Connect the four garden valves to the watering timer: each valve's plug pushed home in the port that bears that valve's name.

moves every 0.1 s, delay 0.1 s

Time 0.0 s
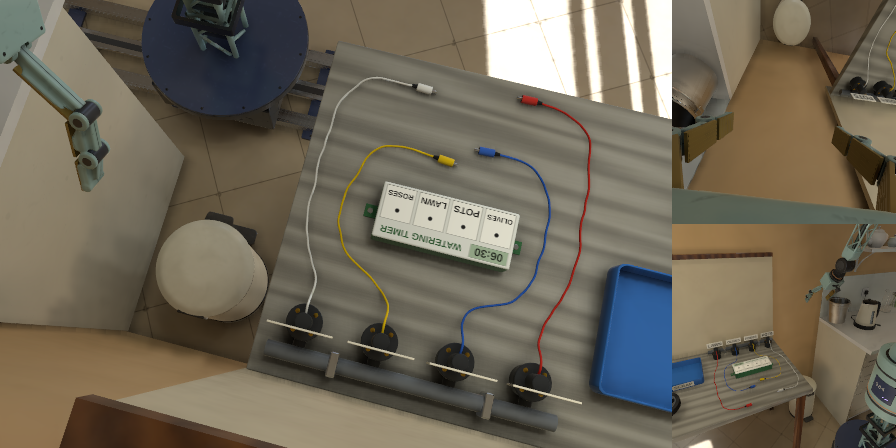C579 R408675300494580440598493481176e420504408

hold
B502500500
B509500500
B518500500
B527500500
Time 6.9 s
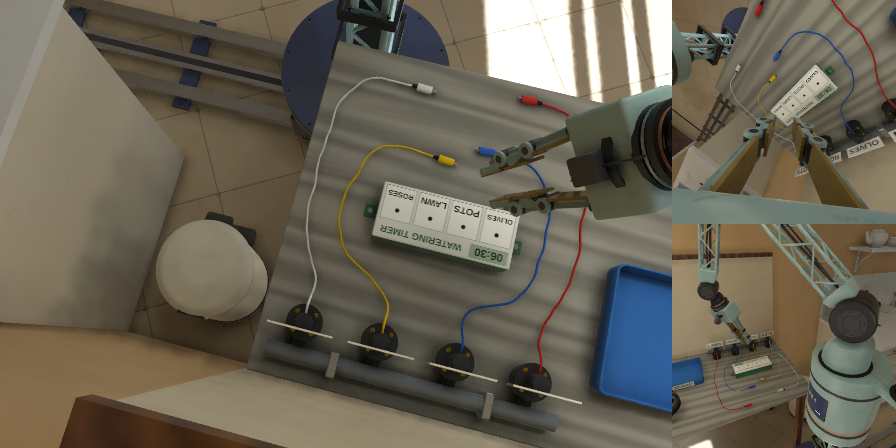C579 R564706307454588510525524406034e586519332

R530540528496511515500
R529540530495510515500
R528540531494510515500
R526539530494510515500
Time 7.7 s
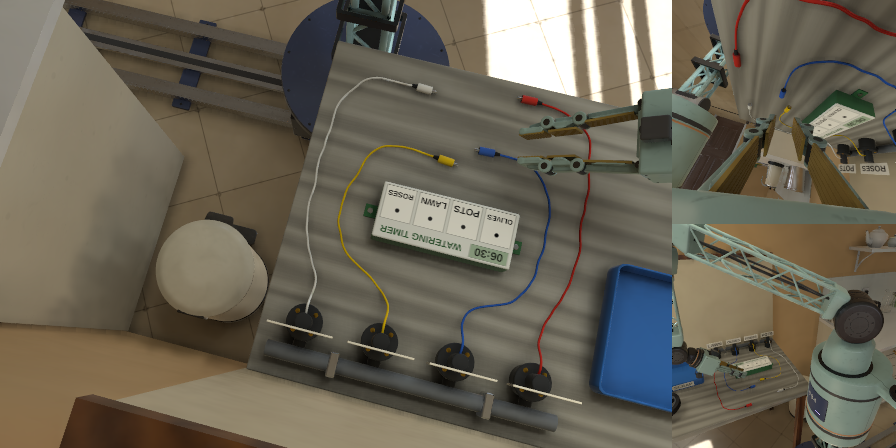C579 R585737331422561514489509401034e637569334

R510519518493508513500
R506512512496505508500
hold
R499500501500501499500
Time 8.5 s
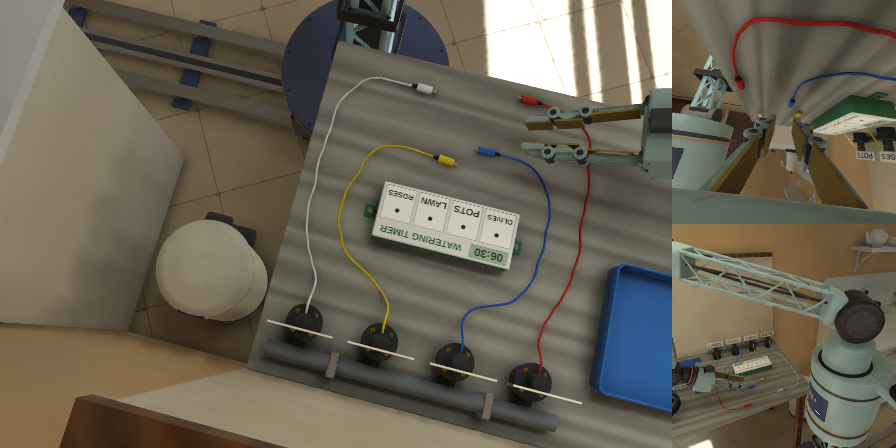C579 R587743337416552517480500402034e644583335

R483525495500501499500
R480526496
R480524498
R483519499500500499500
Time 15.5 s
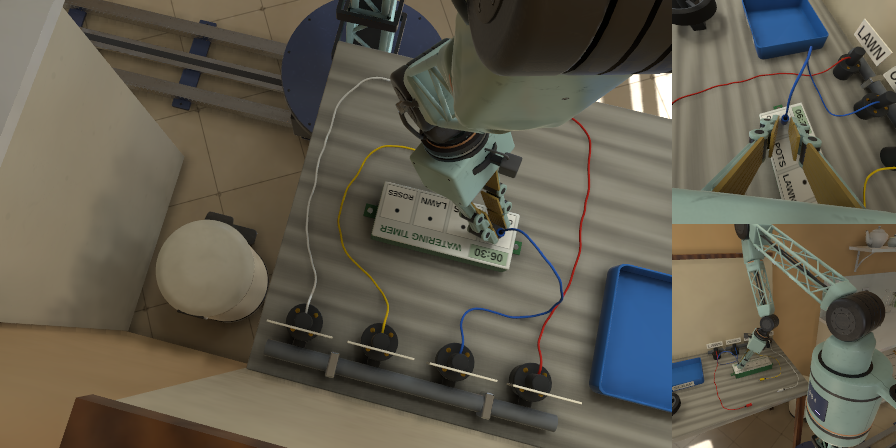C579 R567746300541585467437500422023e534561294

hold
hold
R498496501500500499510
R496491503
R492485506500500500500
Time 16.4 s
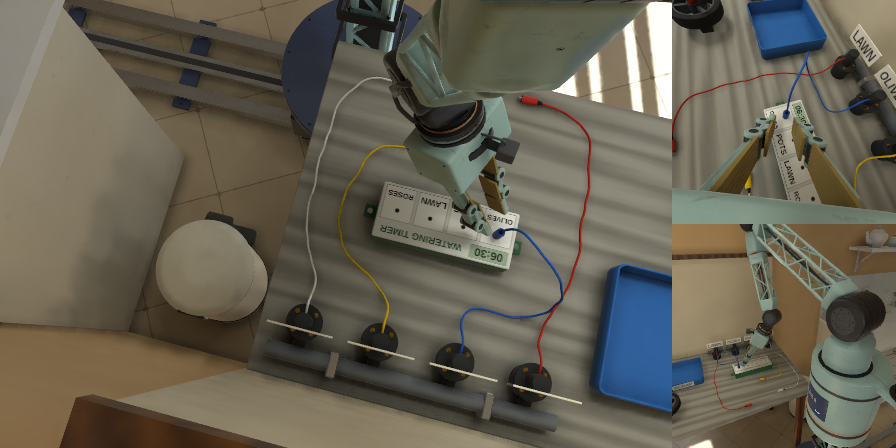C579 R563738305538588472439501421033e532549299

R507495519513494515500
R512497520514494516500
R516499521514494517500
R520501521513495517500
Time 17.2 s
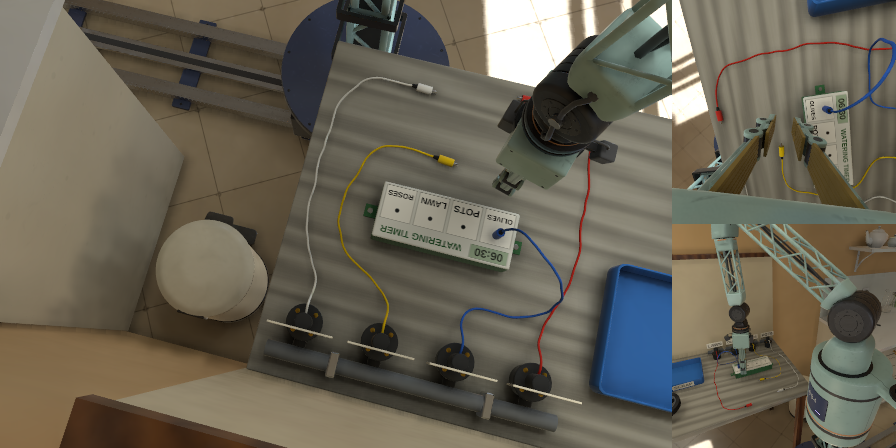C579 R576738321501600506450505414033e576535315

R521506520508496514500
R525508523508495516500
R528509525508494518500
R528509527508495518500
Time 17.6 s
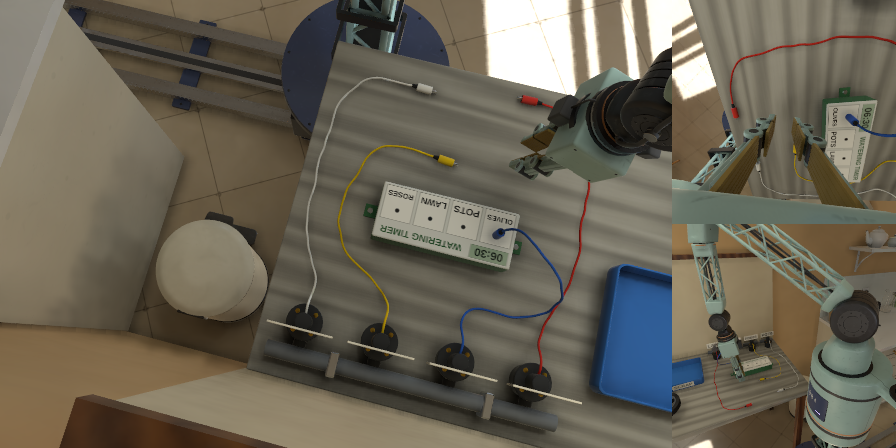C579 R586740331478596516454505411033e600541322

R526511527507495518500
R525511527507494518500
R524512527507494518500
R522511527506494519500
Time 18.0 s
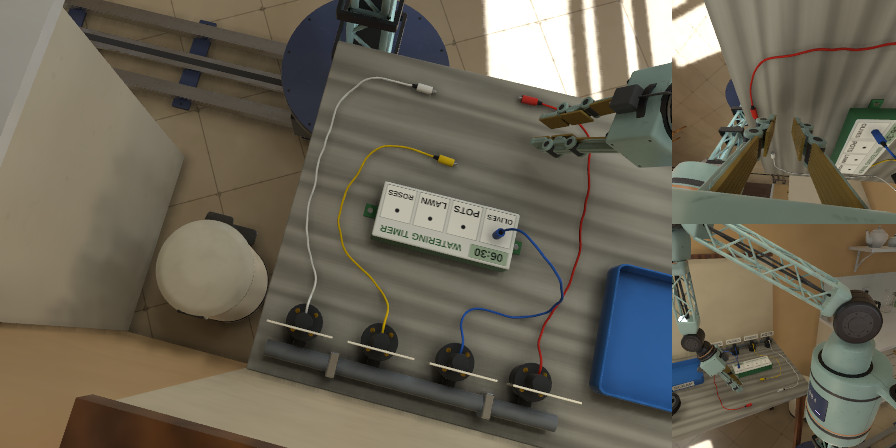C579 R596745342453585523461503408033e627555333

R519511526505494518500
R518511525505493518500
R514510523506493518500
R512509521506493518500
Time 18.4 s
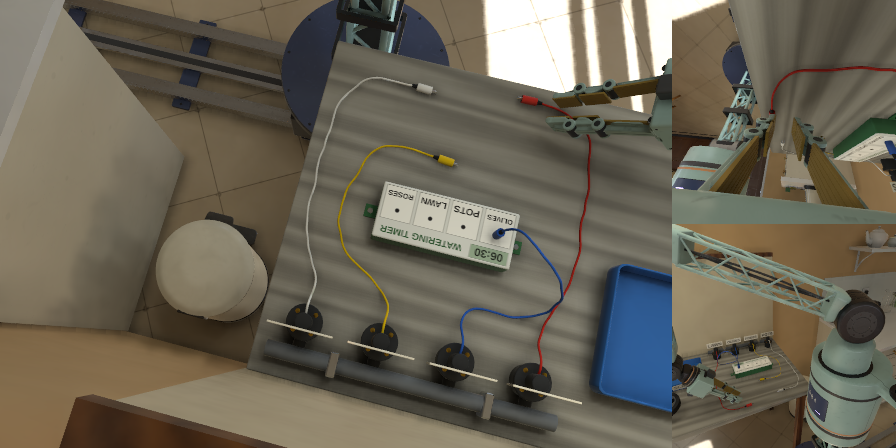C579 R604749352430567523469500405033e649575344

R508507517505494516500
R505505513504494514500
R502503508502496509500
hold
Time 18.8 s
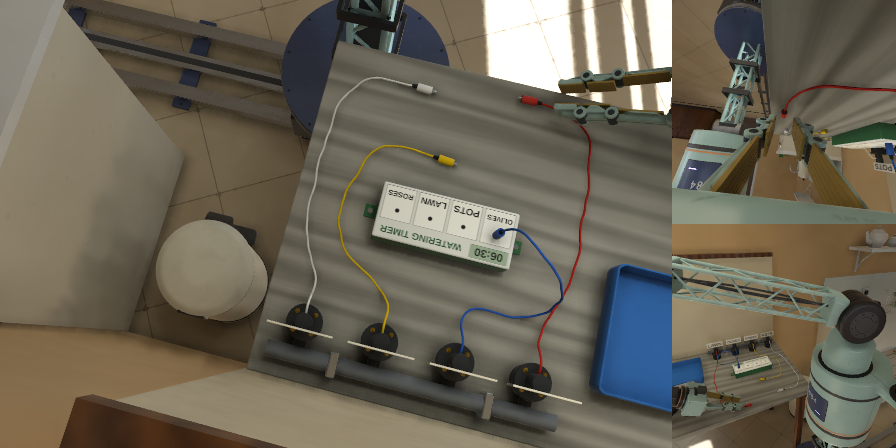C579 R607751358416551519477500403033e661591353

hold
hold
hold
hold
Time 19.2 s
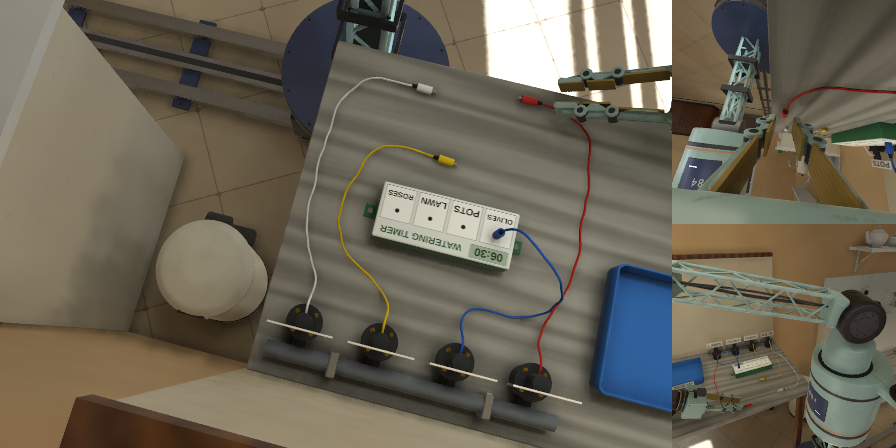C579 R606751358416551519477500403033e661591353

R491507501
R482513503501501500500
R477515504
R481512503500501500500
R486508503
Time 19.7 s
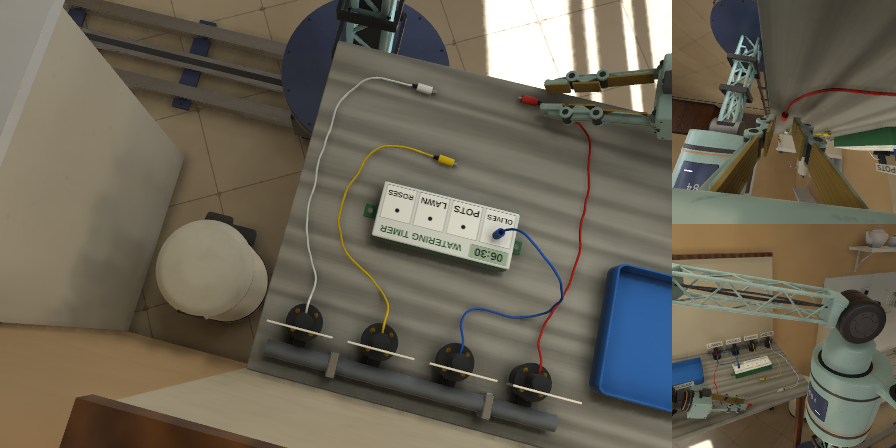C579 R599756359416550521476501403033e660596349

R490506502
hold
hold
hold
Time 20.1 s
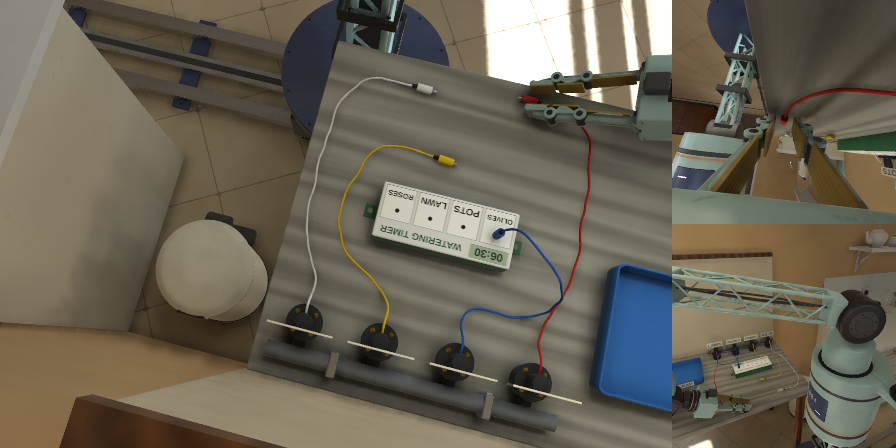C579 R596758360416550521476500403033e659597348

hold
R500500500500500500466
hold
hold
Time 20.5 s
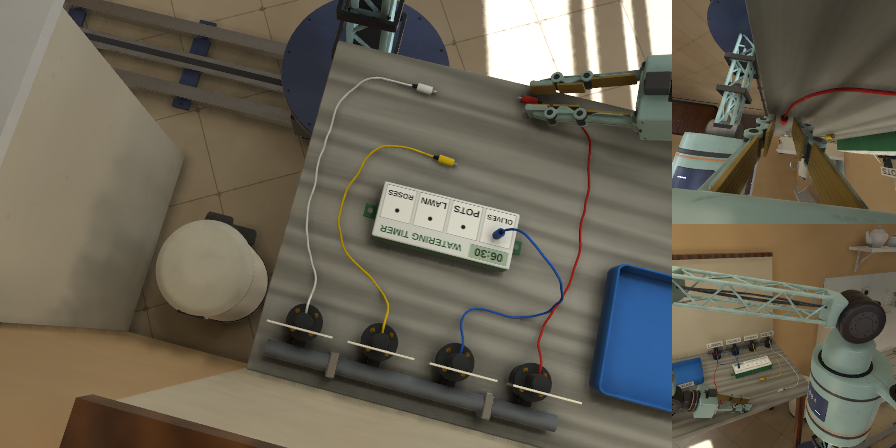C579 R596758360416550521476500403023e659597348

hold
hold
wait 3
R500496500
R499491499500501499500
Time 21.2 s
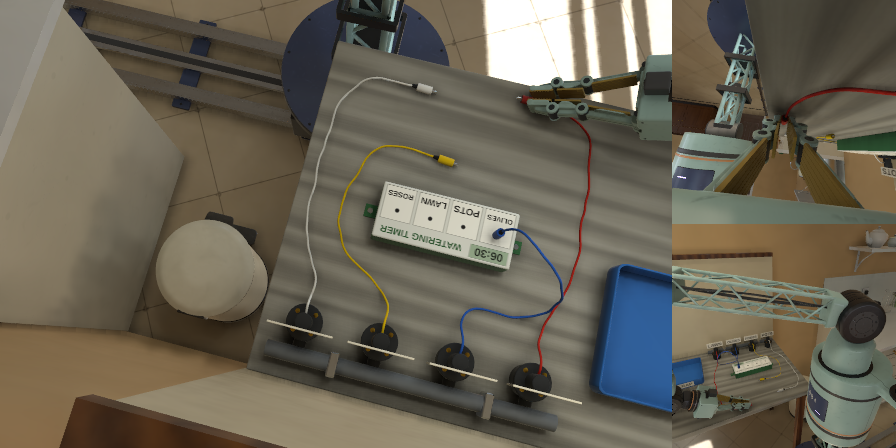C579 R596758360416550521476500403013e659597348

R498487495499503494500
R495486489497506489500
R493486483496508484500
R489486479495509482500
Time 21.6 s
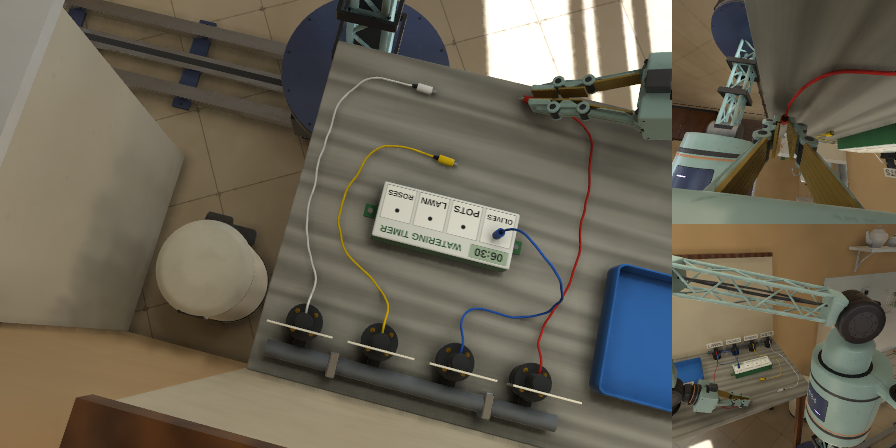C579 R595753357423559523471500404013e650582342

R486485476495509482500
R483484474495508482500
R480484472495507482500
R478485472494507482500
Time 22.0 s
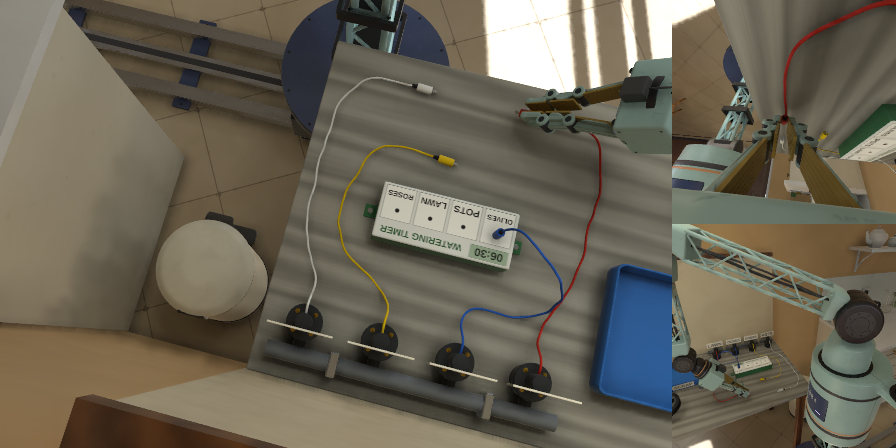C579 R588746347444579526460503408013e627560329

R475486471493507483500
R473486471493507483500
R472487472493506483500
R471489473492506483500
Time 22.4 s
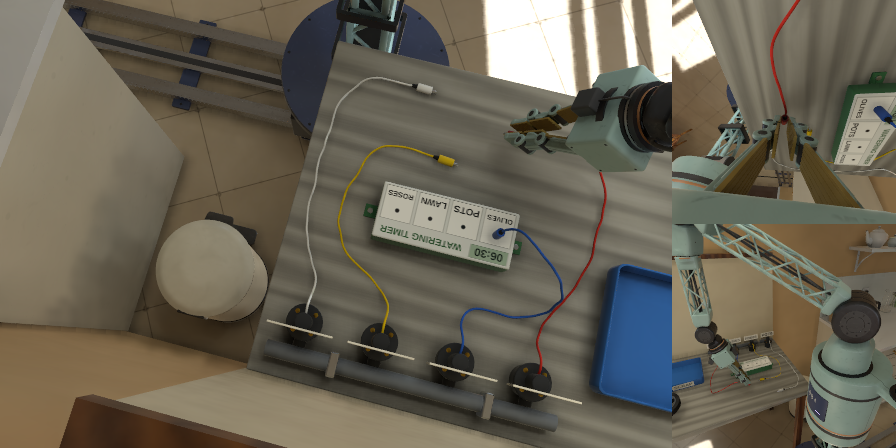C579 R578741335469592523452506412013e598543319

R471491475491506484500
R471492476491505485500
R472493478491505486500
R473495480491505487500
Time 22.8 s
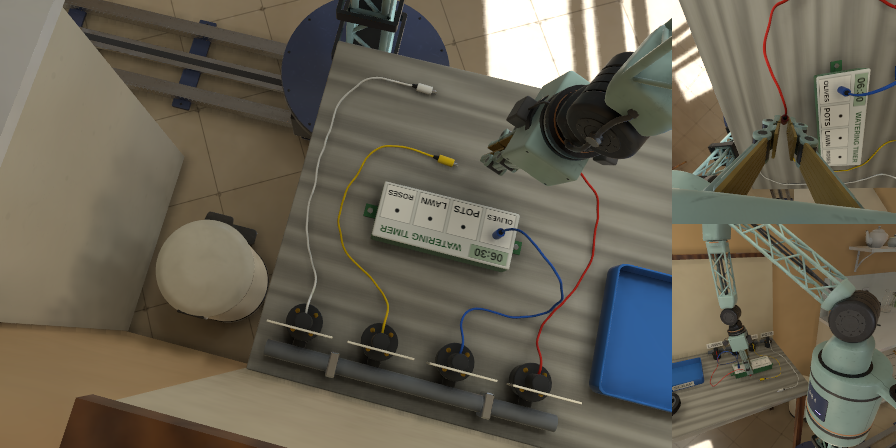C579 R566737325493599513447507415013e569535313

R473497480490505488500
R472498480489505488500
R470499481488506488500
R471501482486506487500
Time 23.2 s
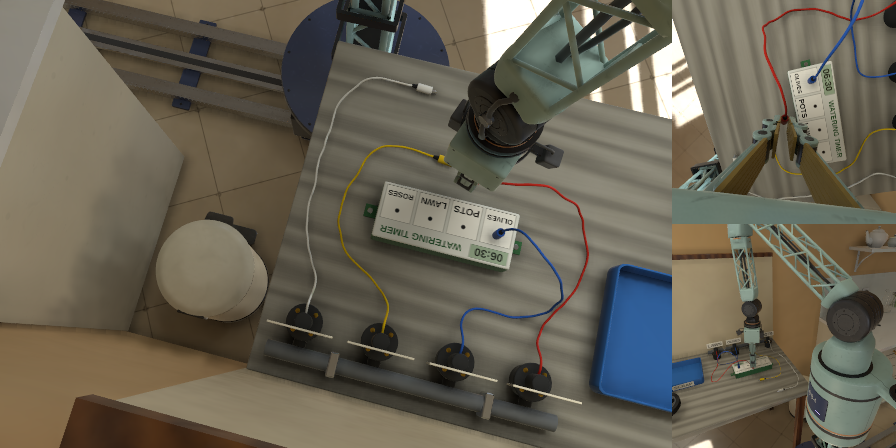C579 R554736316511599499442505419013e543535308

R473503484486506486500
R475506485485507486500
R478507486486507487500
R483509489487507488500
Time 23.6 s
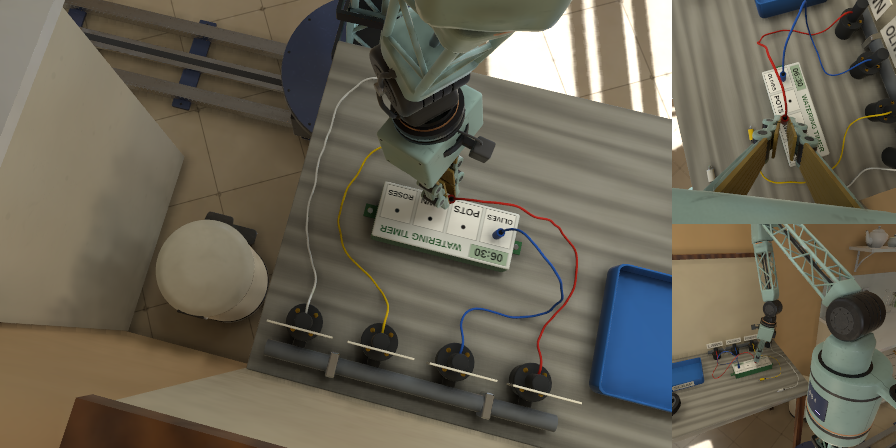C579 R543737310528594478435502424013e514545302

R488509492489506490500
R494507496493504494500
hold
hold
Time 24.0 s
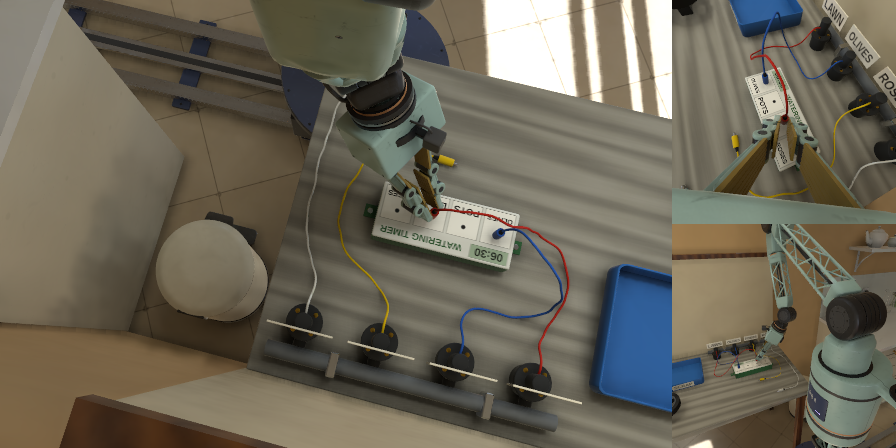C579 R539740307536586465430500428013e501556299

hold
R500504499
R500508499
R500510500
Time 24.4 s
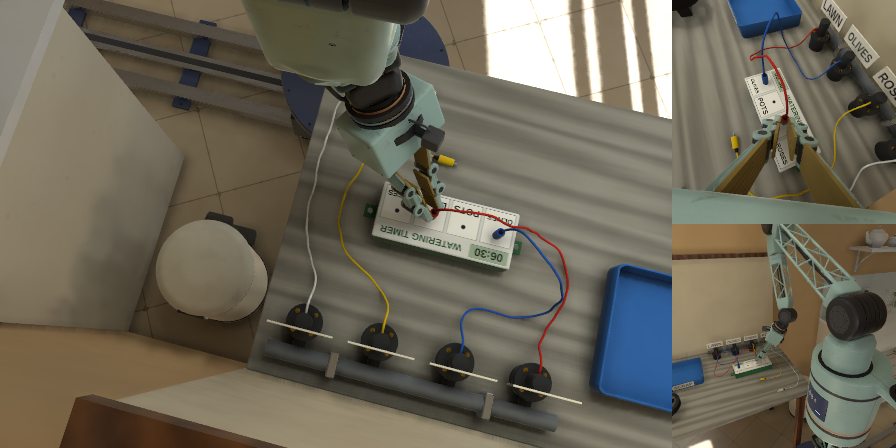C579 R539741307536586465430500428013e501557298

R500510501
R500509501
R499509500
R499511500
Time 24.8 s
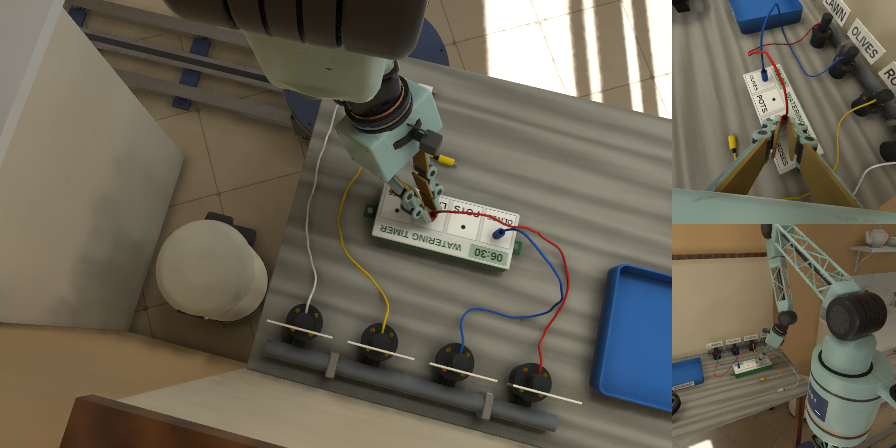C579 R539744307537586464430500428013e500561296

R500512500
R501511500
hold
hold
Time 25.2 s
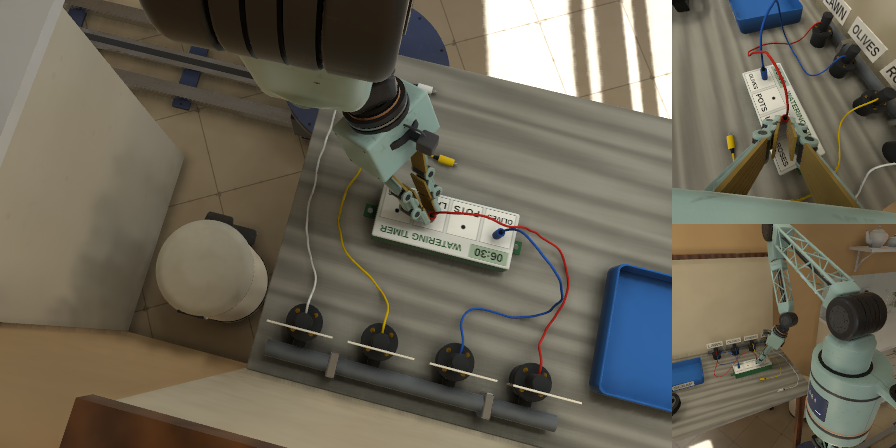C579 R539746307537585463430500428013e499564296

R500503500
R500500500
R500499500
hold
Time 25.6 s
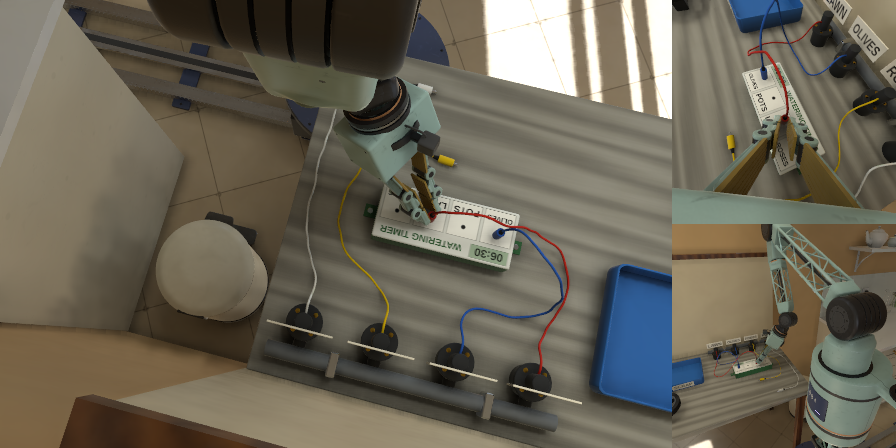C579 R539746307536586465430500428013e501562296

hold
hold
R499499500500500500510
hold
